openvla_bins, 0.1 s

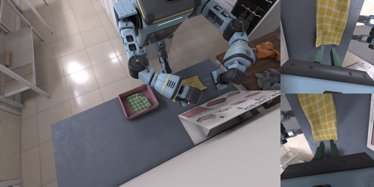R 233 14 821, -8 2 100, 36 93 2, 20. L 444 -76 852, -17 5 98, -31 -95 -1, 23. Base. Camera 819, -6 -45 -89

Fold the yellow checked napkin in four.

129 125 127 125 129 135 55 126 128 126 126 129 135 52 128 128 128
